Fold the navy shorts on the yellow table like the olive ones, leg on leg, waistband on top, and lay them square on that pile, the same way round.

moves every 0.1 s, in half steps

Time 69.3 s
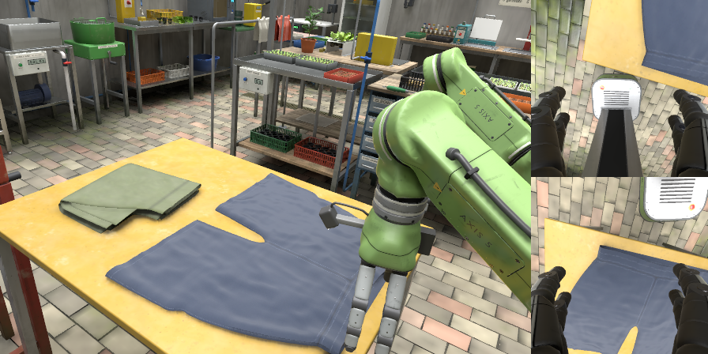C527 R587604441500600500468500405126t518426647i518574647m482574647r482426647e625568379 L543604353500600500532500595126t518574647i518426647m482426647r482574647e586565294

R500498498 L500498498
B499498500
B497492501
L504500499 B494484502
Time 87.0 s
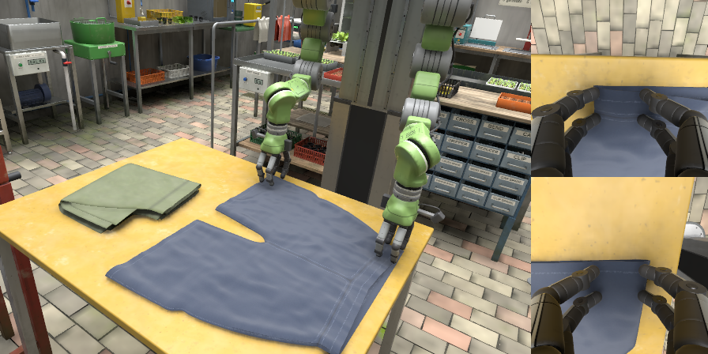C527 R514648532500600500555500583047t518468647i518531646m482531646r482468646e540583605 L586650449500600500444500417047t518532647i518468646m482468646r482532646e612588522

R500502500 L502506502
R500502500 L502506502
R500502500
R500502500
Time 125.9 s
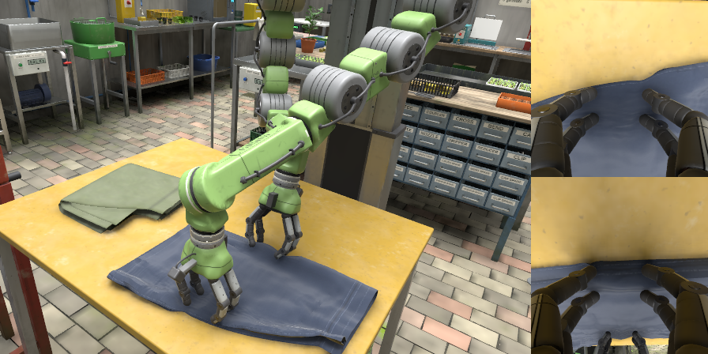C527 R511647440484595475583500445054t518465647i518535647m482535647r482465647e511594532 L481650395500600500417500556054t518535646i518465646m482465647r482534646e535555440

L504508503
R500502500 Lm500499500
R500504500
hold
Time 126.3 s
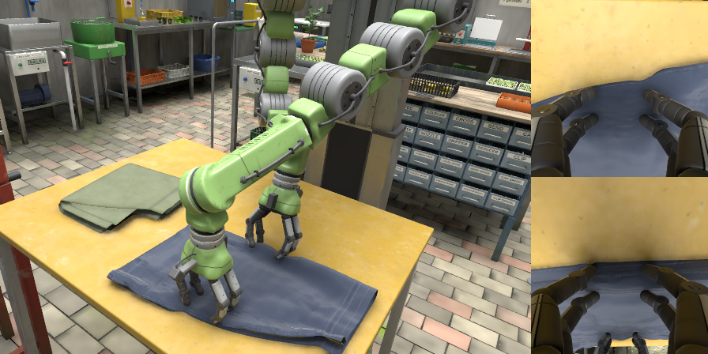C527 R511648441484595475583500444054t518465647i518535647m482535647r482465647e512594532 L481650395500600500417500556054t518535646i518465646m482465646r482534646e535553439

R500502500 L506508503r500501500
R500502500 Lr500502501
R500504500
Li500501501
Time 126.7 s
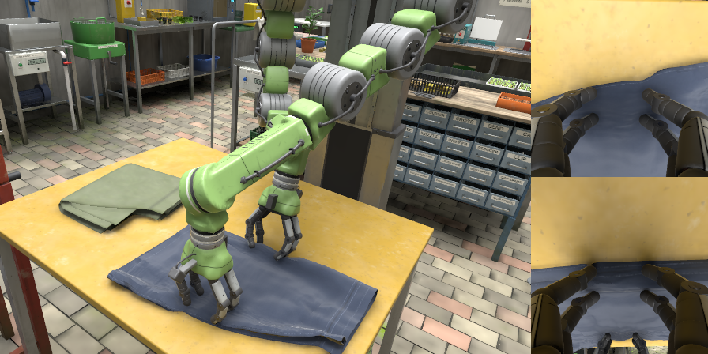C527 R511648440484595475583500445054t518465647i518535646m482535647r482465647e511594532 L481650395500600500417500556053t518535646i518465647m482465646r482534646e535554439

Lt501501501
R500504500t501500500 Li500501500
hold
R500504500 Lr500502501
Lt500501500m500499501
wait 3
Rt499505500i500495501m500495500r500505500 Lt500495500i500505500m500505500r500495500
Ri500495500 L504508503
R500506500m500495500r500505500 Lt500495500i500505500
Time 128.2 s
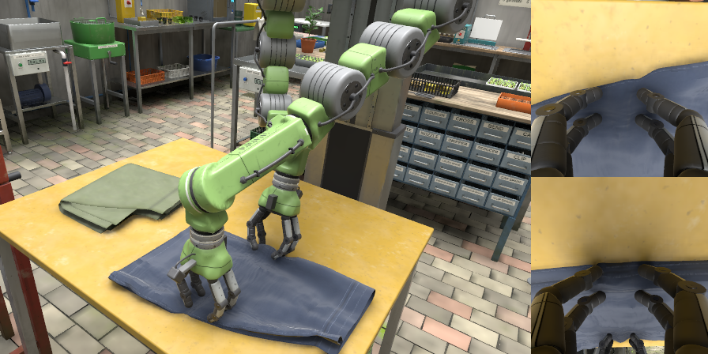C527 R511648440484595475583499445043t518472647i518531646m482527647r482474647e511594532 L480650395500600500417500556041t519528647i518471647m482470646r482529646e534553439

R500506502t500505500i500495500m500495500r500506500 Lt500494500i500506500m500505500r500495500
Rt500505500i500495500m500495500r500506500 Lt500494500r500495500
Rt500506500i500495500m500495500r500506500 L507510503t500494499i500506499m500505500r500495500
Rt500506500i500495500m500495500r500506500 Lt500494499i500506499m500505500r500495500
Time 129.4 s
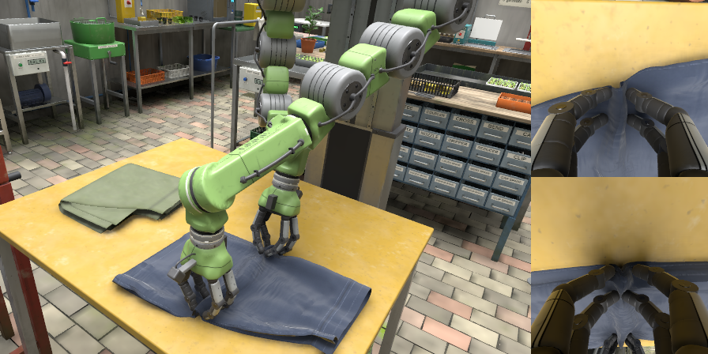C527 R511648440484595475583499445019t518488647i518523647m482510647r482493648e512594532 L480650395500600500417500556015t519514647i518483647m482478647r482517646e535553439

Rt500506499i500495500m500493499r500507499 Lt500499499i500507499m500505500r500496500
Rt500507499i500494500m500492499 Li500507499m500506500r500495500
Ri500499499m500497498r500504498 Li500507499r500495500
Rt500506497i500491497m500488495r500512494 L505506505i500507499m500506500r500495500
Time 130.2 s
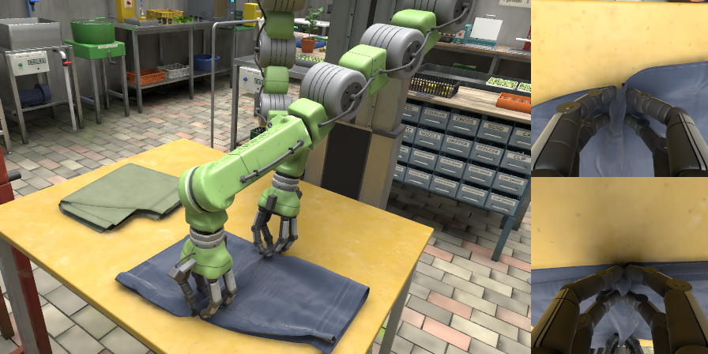C527 R511648440484595475583499445001t518497645i518515644m482510648r482496648e512594532 L480649395500600500417500556009t519514647i518489648m482481647r482512648e535554439

R501506504t501525483 Lt500483492i500527485m500528487r500474486
R501508504i500463478 Lt500472485i500539472m500541476r500461474
Lt500471483i500541469m500540475r500460471
Lm500537476r500461472
R499508504
hold
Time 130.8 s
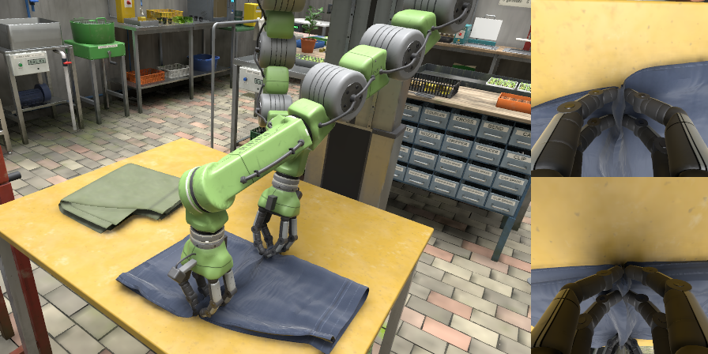C527 R511649440484595474583499445001t518498645i518514644m482510648r482496647e512594532 L481649395500600500417500556003t518511645i518491646m482488644r482508645e535554439

hold
hold
hold
hold
hold
R501508504r500543465
L506508503
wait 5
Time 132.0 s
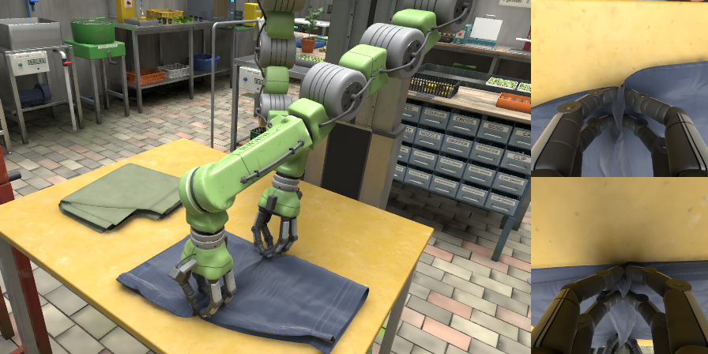C527 R511649439484595474583499445001t518497645i518514644m482510648r482497647e512594532 L481650395500600500417500556003t518511645i518491646m482489644r482508645e535554439

Ri500464478
hold
L505506505
hold
hold
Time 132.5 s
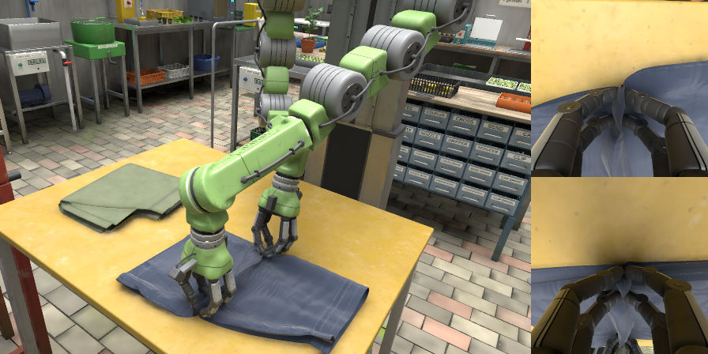C527 R511649439484595474583499445001t518498645i518514644m482510648r482497647e512594532 L481649395500600500417500556003t518511645i518491646m482489644r482508645e535554439

L504508503
hold
hold
Rm500454466 L506506503
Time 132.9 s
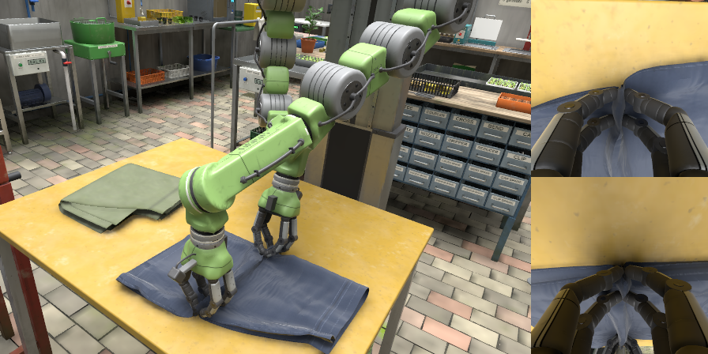C527 R511649439484595475583499445001t517497645i518514644m482509648r482497647e512594532 L481649395500600500417500556003t518511645i518491646m482488644r482508645e534553439

R499508504
hold
hold
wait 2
R501502506500500502500r500542466
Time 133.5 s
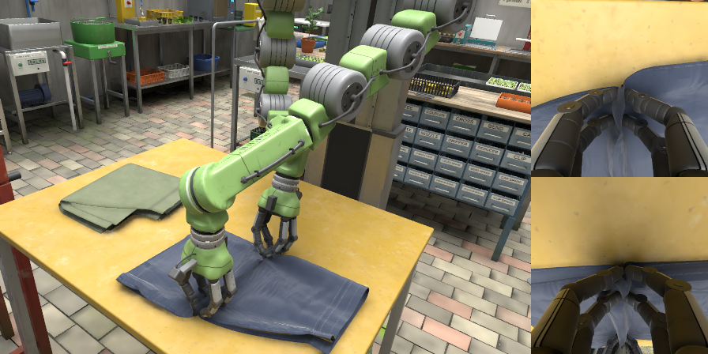C527 R511649439484595474583499445001t518498645i518514644m482508648r482497647e512594531 L481649395500600500417500556003t518511645i518491646m482489644r482508645e535554439

R501496506t501516489i500473486m500466477r500531477
R503492505499500504500t501495498i500493497m500493493r500503494
R504490503t501477502i500511502m500516499r500479499
R502492502t501475502i500516503m500521499r500474500
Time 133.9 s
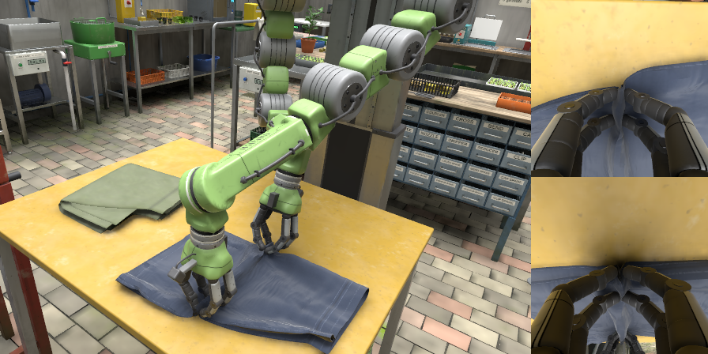C527 R511647440482595474583501445014t518485645i518515644m482513645r482490645e512594532 L481649395500600500417500556003t518511645i518491646m482489644r482508645e535554439

Rt500478502i500519503m500523500r500472501
Rt500491501i500510502m500512501r500486501
Rt500499500i500503500m500503500r500496500
Ri500499500r500502500
Rm500498500
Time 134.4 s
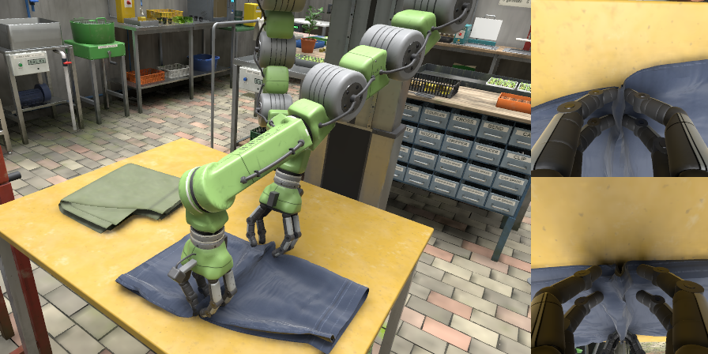C527 R511647440482595474583501445041t519472646i518529647m482529646r482471646e512594532 L481649395500600500417500556003t518511645i518491646m482489644r482508645e535554439

R497500495
R494500491
R494500491
R494500491
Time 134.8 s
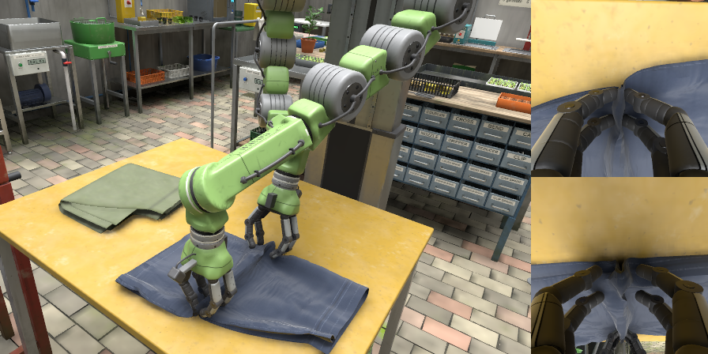C527 R510647438482595474583501444040t519472646i518528647m482528646r482472646e512594531 L481649395500600500417500556003t518511645i518491646m482489644r482508645e535554439

R494500491
R494500491
R495500493
hold
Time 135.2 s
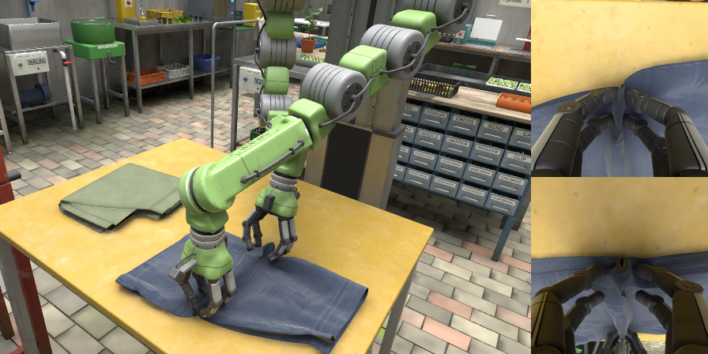C527 R508647437482595474583501445040t519472646i518528647m482528646r482472646e512594529 L481649395500600500417500556003t518511645i518491646m482489644r482508645e535554439

hold
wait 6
R500502498
R499504496
R497506495
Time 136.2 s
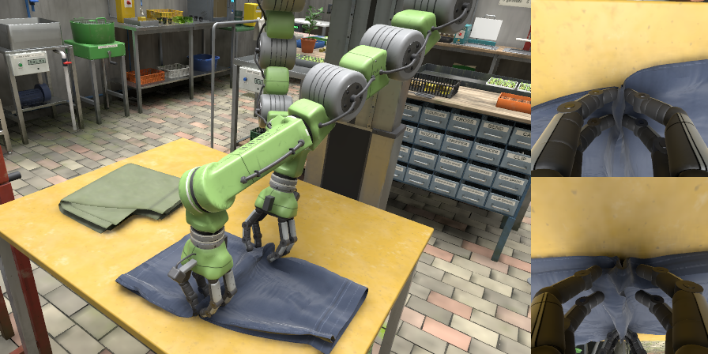C527 R508647436482595474583501445040t519472646i518528646m482528646r482472646e512594529 L481649395500600500417500556003t518511645i518491646m482489644r482508645e535554439

R495508495
R497508495
R498506498
hold
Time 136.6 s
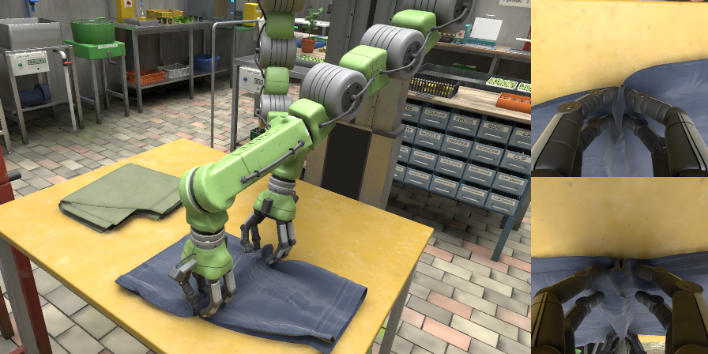C527 R508648435482595474583500445039t519472646i518527646m482528646r482472646e512594528 L481649395500600500417500556003t518511645i518491646m482489644r482508645e535554439

Ri500501501
R500506502
hold
R500506502500500502500
hold
hold
Ri500502501
Ri500502502
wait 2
Rt500504500i500498501m500497500r500503500
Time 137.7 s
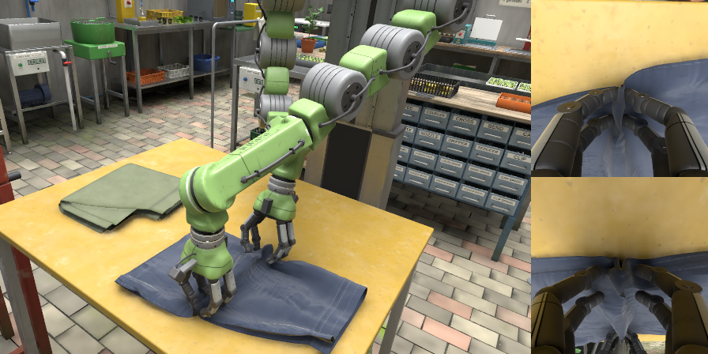C527 R508648435482595473583500445039t519472646i518527647m482528646r482472646e512594528 L481649395500600500417500556003t518511645i518491646m482489644r482508645e535554439

Rt500505500i500495500m500496500r500504500
Rm500496500r500504500
Rt500505500i500495500m500496500r500504500
R500506502t500505500i500495500m500496500r500504500
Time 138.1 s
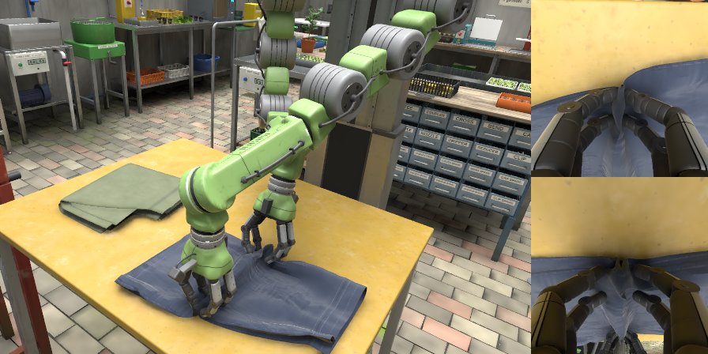C527 R508648435482595473583500445032t519476647i518524646m482524646r482475646e512594528 L481649395500600500417500556003t518511645i518491646m482489644r482508645e535554439

Rt500505500m500496500r500504500
Rt500505500i500495500m500496500r500504500
Rt500505500m500496500r500504500
Rt500506500i500495500m500496500r500504500
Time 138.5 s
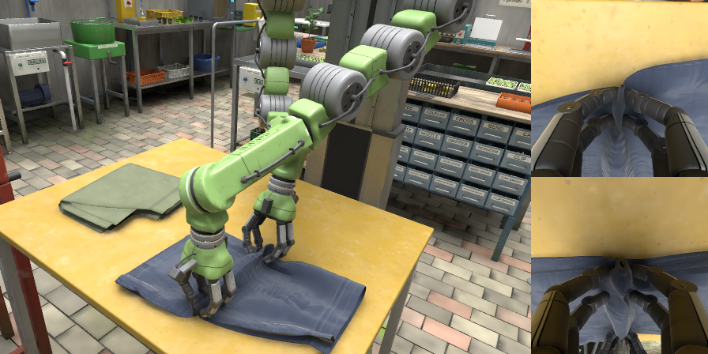C527 R508648435482595473583500445025t519481647i518522646m482520646r482479646e512594528 L481649395500600500417500556003t518511645i518491646m482489644r482508645e535554439

R499508504t500506499m500496500r500504500
Rt500506499i500495500m500496500r500504500
Rt500506499i500500501m500496500r500504500
Rt500505500i500501500m500496500r500504500
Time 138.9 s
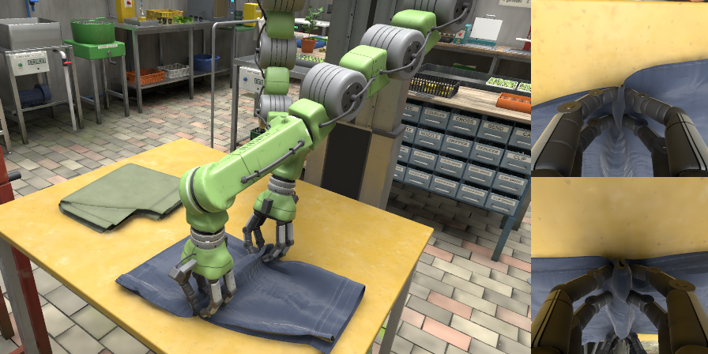C527 R508648435482595473583500445018t519486647i518520646m482516646r482483646e512594528 L481649395500600500417500556003t518511645i518491646m482489644r482508645e535554439

Rt500505500m500496500r500505500
Rt500505500m500496500r500505500
Rt500506500m500495500r500505500
Rt500506500i500501501m500495500r500505500
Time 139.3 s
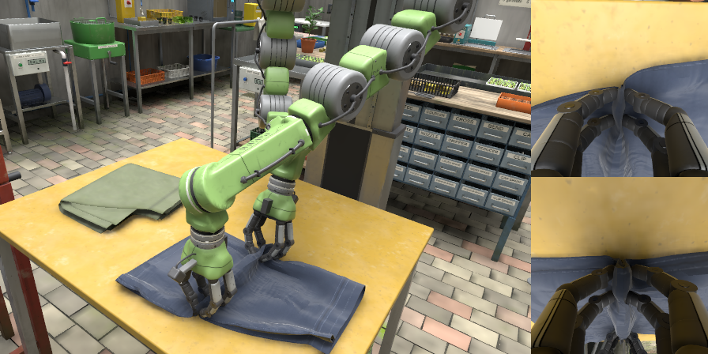C527 R507648435482595473583500445014t518492647i518522646m482512647r482488647e512594528 L481649395500600500417500556003t518511645i518491646m482489644r482508645e535554439

Rt500506500m500494500r500506500
R500508502t500507499m500494499r500506499
Rm500493499r500507499
R502508502t500502499m500492499r500508499
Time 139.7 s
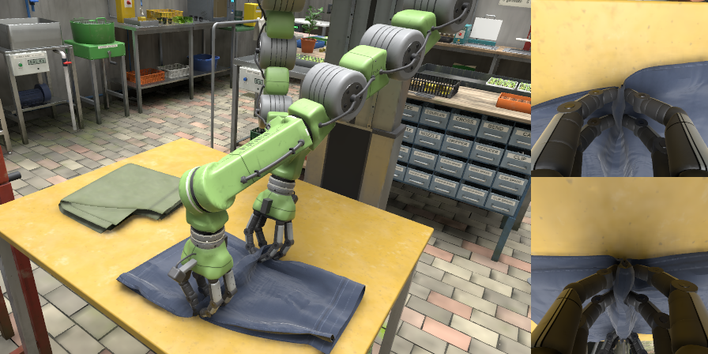C527 R507648435482595473583500445010t518496648i518522646m482510648r482490648e512594528 L481649395500600500417500556003t518511645i518491646m482489644r482508645e535554439

Rm500496499
R502506502t500510495i500489497m500485493r500514493
Rt500522488i500473489m500469481r500530482
Rt500531480i500460478m500456468r500542468
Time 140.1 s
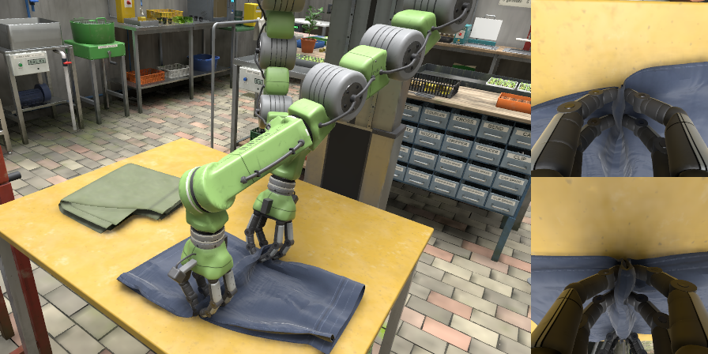C527 R507648435482595473583500445005t518499646i518520646m482510648r482492648e512594528 L481649395500600500417500556003t518511645i518491646m482489644r482508645e535554439

Rt500530479i500459476m500455465r500543466
R500508502m500455466
Rr500543467
R501506504
hold
R500508502
hold
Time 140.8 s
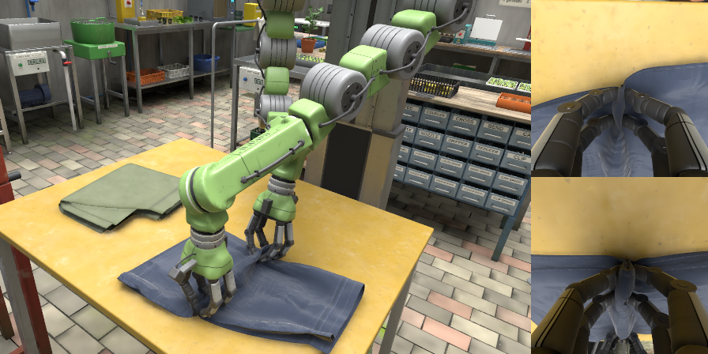C527 R507648435482594473583500445004t518500646i518520645m482509648r482492647e512594528 L481649395500600500417500556003t518511645i518491646m482489644r482508645e535554439

hold
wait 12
R499502504498498498500 L503498505e509516506
R499496506497498493500 L503488505502498500500
R497488506495498493500 L503480505
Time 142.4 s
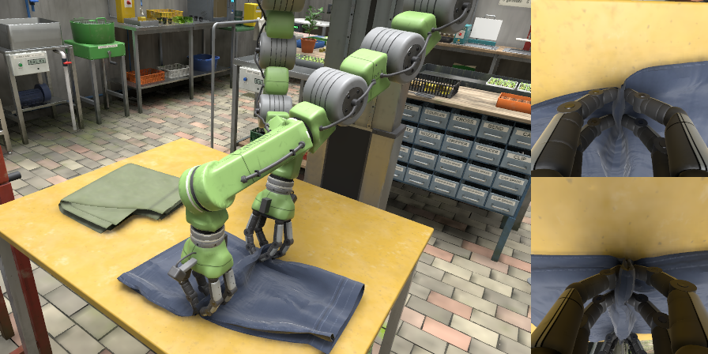C527 R507648435484595472584498445004t518500646i518520645m482509648r482492647e511594529 L481649395500600500417500556003t518511645i518491646m482489644r482508645e536556440

R497482506495496493500 L503474505500500502500
R499478506494496491500 L503468507502500502500e516520511
R499476506494496491500 L503466507502500502500e511514506
R499474506494496491500t500527480 L501466504
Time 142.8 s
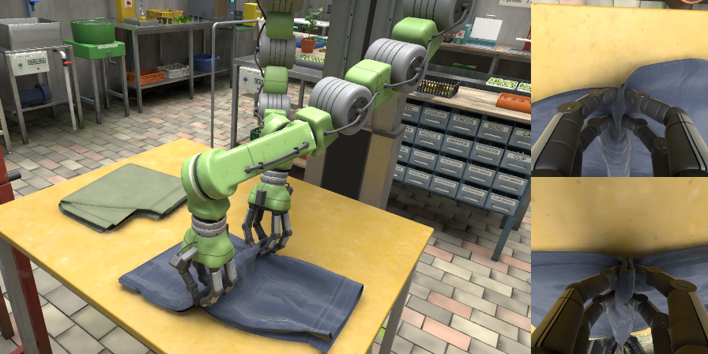C527 R507644436492594467585490448003t518501646i518520645m482509648r482492647e511594533 L481642396498600501417498555003t518511645i518492646m482489644r482508645e540561443

R497472506495498493500 L501466504
R497472506497498495500 L501466506502498500500
R497468504499498496500i500459477 L501462504
R497468506499496496500 L501464504
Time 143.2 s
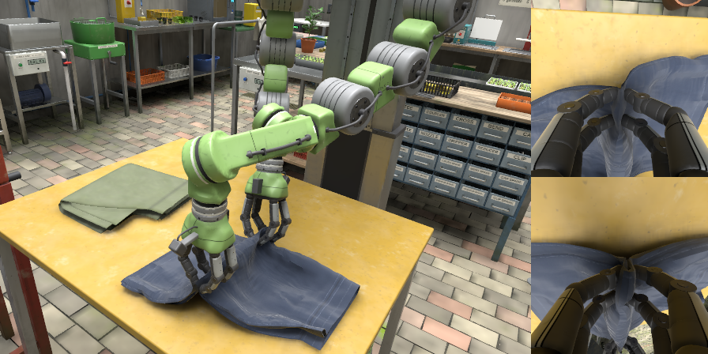C527 R506637436497594465585484450003t519501645i518520645m482509648r482492647e510594534 L480635396498600502416497555003t518511645i518492646m482489644r482508645e541561444

R498470508 L501464506
R498470508498498498500 L501466506
R497470507498498498500 L501466506502498502500
R497472507498498498500 L501470506
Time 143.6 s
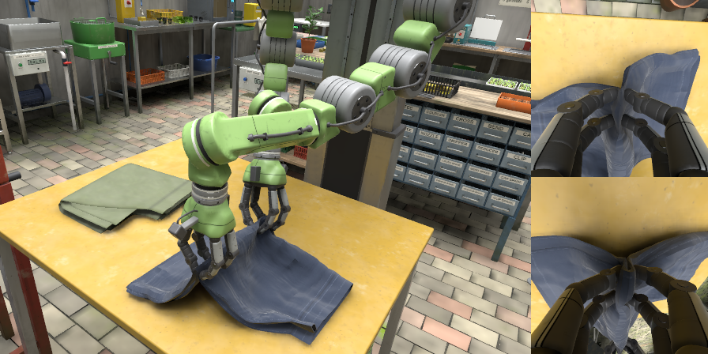C527 R505631438500593464586482452003t519501645i518520645m482509648r482492647e510593535 L480628397497600502416496554003t518511645i518492646m482489644r482508645e542561445

R498474508498498498500 L503472507
R499474506 L503476507
R499478506500500498500 L501478504
R501488504 L502486502
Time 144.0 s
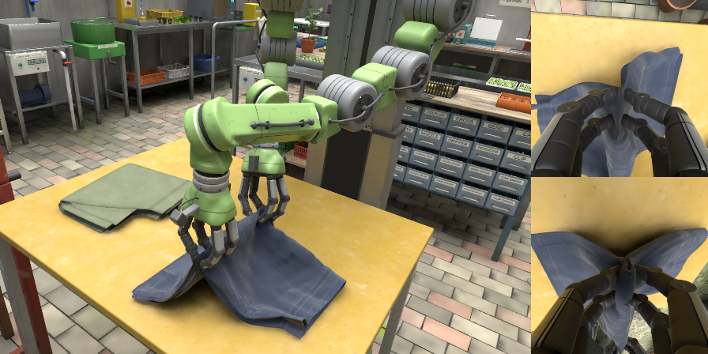C527 R505626439501593463586480453003t519501645i518520645m482509648r482492647e510592535 L480623398496600502416496554003t518511645i518492646m482489644r482508645e543560446

hold
hold
hold
hold
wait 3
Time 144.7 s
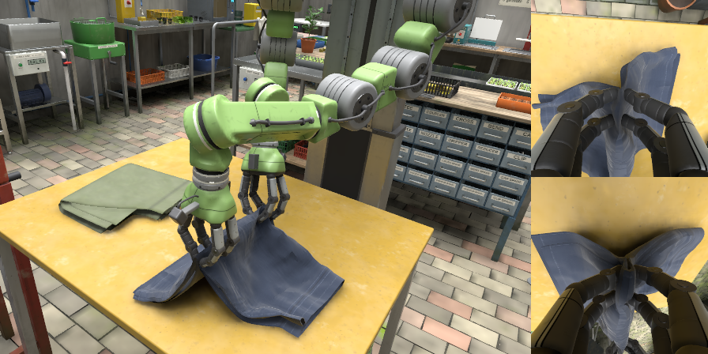C527 R505625439501593463586480453003t519501645i518520645m482509648r482492647e510592535 L480622398497600502416496554003t518511645i518492646m482489644r482508645e543560445

R502488502500498500500 L502488502500498500500
R501476504 L501476504
R499470506498498500500 L501470506
R500470508 L503468507500498500500
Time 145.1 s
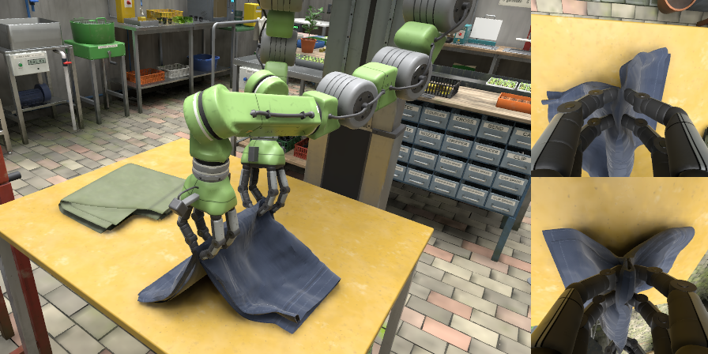C527 R504620440502593463586479454003t519501645i518520645m482509648r482492647e510592534 L480617399496600502415496553003t518511645i518492646m482489644r482508645e543559446

R500468508500496500500 L502466509498498500500
R500466510 L504464509498498500500
R502464513500498498500 L504464511
R501464515500498498500 L504462511500496498500
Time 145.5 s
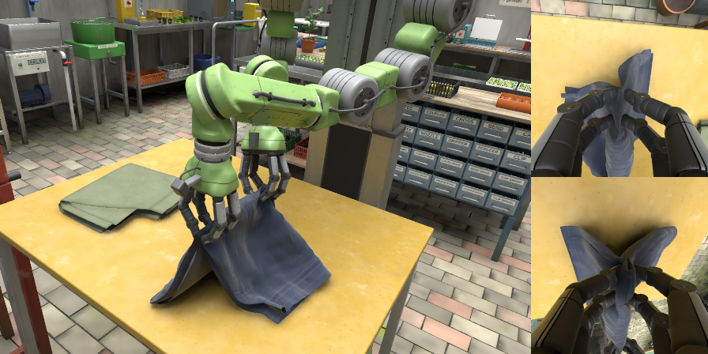C527 R504613442504593463587479456003t519501645i518520645m482509648r482492647e510590534 L480610401496600501414496552003t518511645i518492646m482489644r482508645e543557447

R501462516500496500500 L506462513
R503462517500496500500 L507462516498496500500
R504462521502496500500 L511460518498496500500
R504460523502494502500 L512460523498494498500
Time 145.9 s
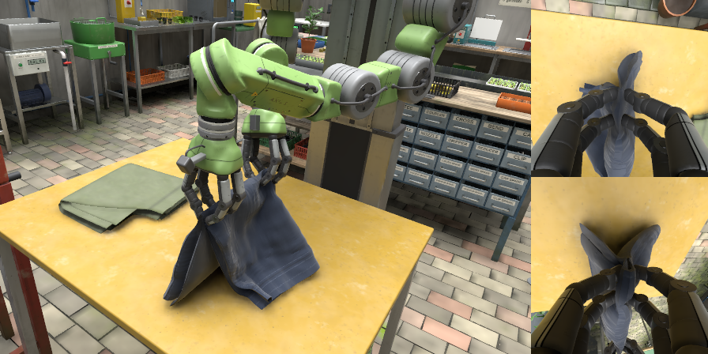C527 R504606445505593463588479458003t519501645i518520645m482509648r482492647e510588534 L482603403497600500413497549003t518511645i518492646m482489644r482508645e544555449

R507462528502494502500 L514462525500494498500
R506464530502494500500 L515464527500494498500
R508470530502496500500 L517468528498494498500
R510476531502496500500 L517474528498494498500
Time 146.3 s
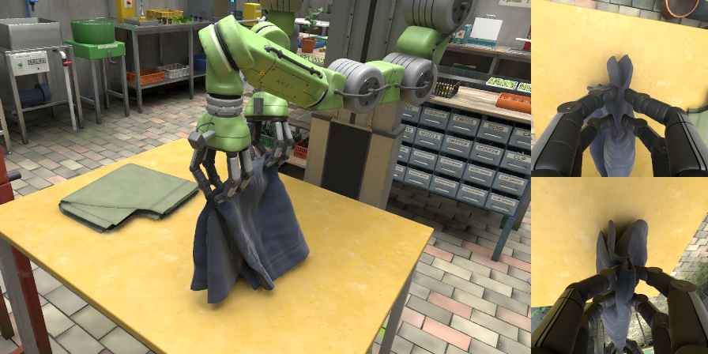C527 R505598451505593464590480461003t519501645i518520645m482509648r482492647e510585536 L484595409498600499411499545003t518511645i518492646m482488644r482508645e546554453

R510480532502494500500 L517480528
R510482532502494500500 L517482528500496500500
R512486533500496500500 L519486530500494500500
R512488533500496500500e501500515 L519488530500494498500e519490520
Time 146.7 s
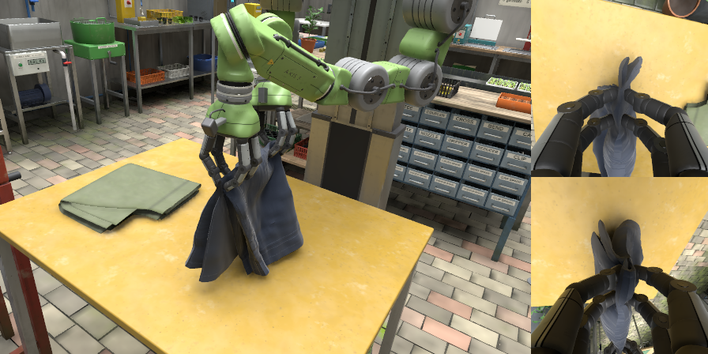C527 R507595458506593465591481465003t519501645i518520645m482509648r482492647e511582541 L488591415498600498409499542003t518511645i518492646m482488644r482508645e550553457

R512490533500496500500e501506504 L519490528500496498500e519484520
R513492529500496500500 L519492526500496500500e521486520
R511496527500496500500e502500511 L518494524500496500500e519490518
R509496526r500542468 L516494523e513492515
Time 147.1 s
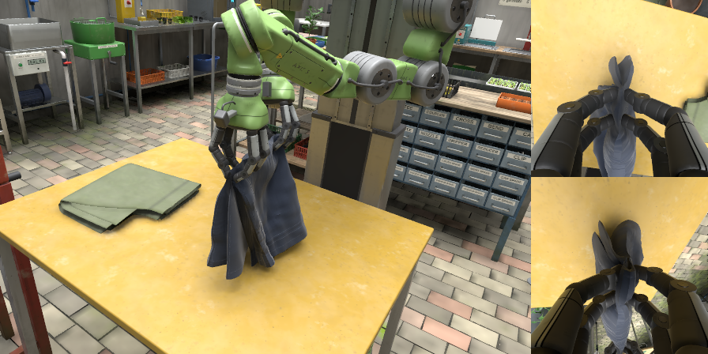C527 R509593465507593465592481467003t519501645i518520645m482509648r482492647e511584545 L491590421498600498408499539003t518511645i518492646m482488644r482508645e555551462

R507498516500498500500 L510498514500498498500
hold
hold
L502498500
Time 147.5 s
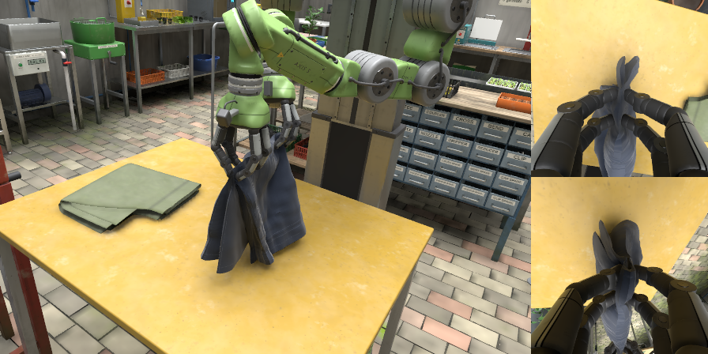C527 R510593467507593465593481468003t519501645i518520645m482509648r482492647e511584547 L492590422499600498408500538003t518511645i518492646m482488644r482508645e556550463

hold
hold
hold
hold
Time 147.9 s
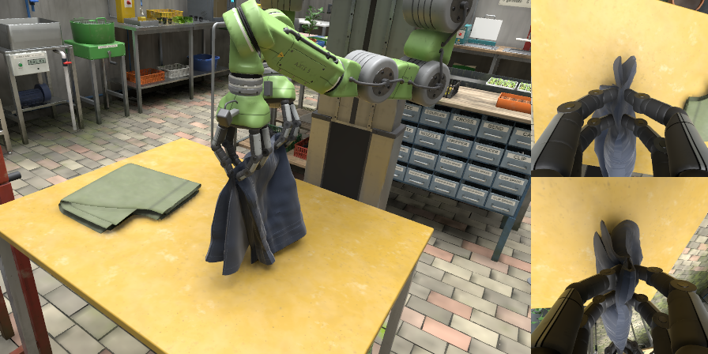C527 R510593467507593465593481468003t519501645i518520645m482509648r482492647e511584547 L493590422499600498408500538003t518511645i518492646m482488644r482508645e556550463

hold
hold
hold
R502498502
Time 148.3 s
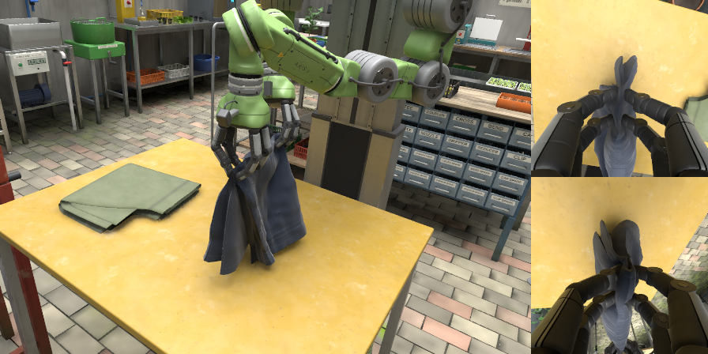C527 R510593467507593465593481468003t519501645i518520645m482509648r482492647e511584547 L492590422499600498408500538003t518511645i518492646m482488644r482508645e556550463

hold
hold
hold
hold
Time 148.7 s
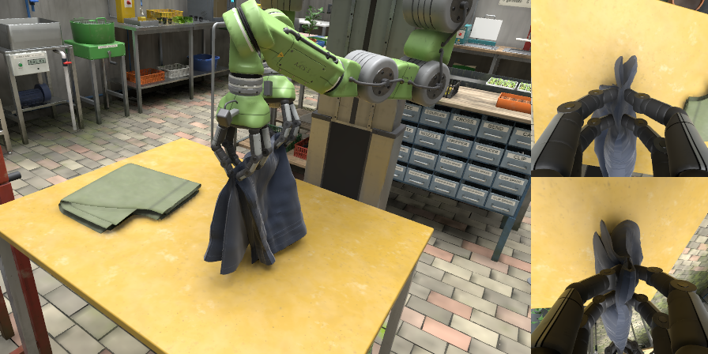C527 R510593467507593465593481468003t519501645i518520645m482509648r482492647e511584547 L493590422499600498408500538003t518511645i518492646m482488644r482508645e556550463

hold
hold
hold
hold
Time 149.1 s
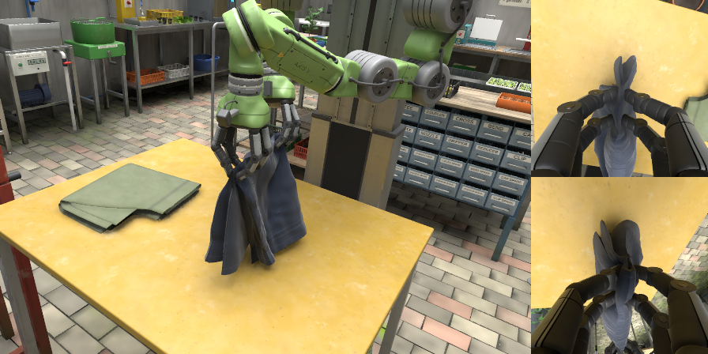C527 R510593467507593465593481468003t519501645i518520645m482509648r482492647e511584547 L493590422499600498408500538003t518511645i518492646m482488644r482508645e556550463

hold
hold
hold
hold
hold
